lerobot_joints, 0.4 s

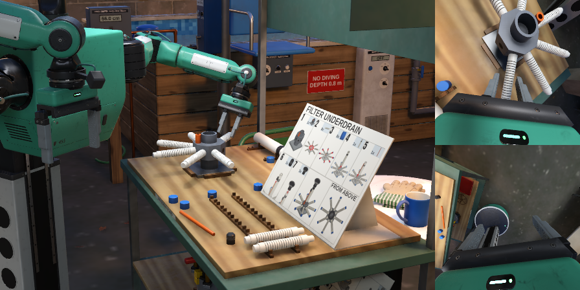R joints -18 128 24 119 -57 75 -142, 459 -349 355, 0 0 -100, 0 -100 0, 110. L joints 93 124 -107 103 -70 92 -99, 172 632 122, -10 -49 -87, -96 -18 21, 37. Torso joints 702. Base. Camera 1328 -1159 698, -53 80 -28, 83 55 -1
{"right_j1.pos": -17.8, "right_j2.pos": 128.0, "right_j3.pos": 24.3, "right_j4.pos": 118.5, "right_j5.pos": -56.8, "right_j6.pos": 75.3, "right_j7.pos": -141.8, "right_grip.pos": 100, "left_j1.pos": 92.8, "left_j2.pos": 124.2, "left_j3.pos": -107.3, "left_j4.pos": 103.2, "left_j5.pos": -69.8, "left_j6.pos": 92.3, "left_j7.pos": -98.9, "left_grip.pos": 34, "t1.pos": 702.2, "forward.pos": 0.0, "left.pos": 0.0, "turn_left.pos": 0.0}

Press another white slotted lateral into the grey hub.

{"right_j1.pos": -17.9, "right_j2.pos": 128.0, "right_j3.pos": 24.3, "right_j4.pos": 118.6, "right_j5.pos": -56.8, "right_j6.pos": 75.3, "right_j7.pos": -141.8, "right_grip.pos": 100, "left_j1.pos": 93.6, "left_j2.pos": 120.8, "left_j3.pos": -103.0, "left_j4.pos": 112.4, "left_j5.pos": -69.7, "left_j6.pos": 87.4, "left_j7.pos": -77.4, "left_grip.pos": 34, "t1.pos": 702.5, "forward.pos": 0.0, "left.pos": 0.0, "turn_left.pos": 0.0}
